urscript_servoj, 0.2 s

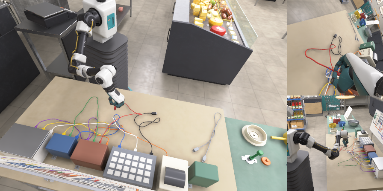R joints 23 47 98 48 -88 -25, 483 -485 116, -10 -30 -95, 88 41 -23, 0, tips 17 36 107, 19 53 108, 6 44 67, -10 42 59, -22 40 53. Torso joints 328. Base. Camera 896 -921 910, -30 59 -75, 85 52 7
servoj([0.3972, 0.8286, 1.7052, 0.8295, -1.5440, -0.4358])
rq_move(255)
set_thumb([0.017, 0.036, 0.107])
set_index([0.019, 0.053, 0.108])
set_middle([0.006, 0.044, 0.067])
set_ring([-0.010, 0.042, 0.059])
set_little([-0.022, 0.040, 0.053])
set_torso([0.328])
set_base([0.000, 0.000, 0.0000])

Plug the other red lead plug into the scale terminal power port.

servoj([0.4008, 0.8249, 1.7023, 0.8256, -1.5463, -0.4383])
set_thumb([0.018, 0.040, 0.105])
set_index([0.020, 0.050, 0.107])
set_ring([-0.010, 0.042, 0.058])
set_little([-0.021, 0.041, 0.053])
set_base([0.005, 0.001, -0.0037])
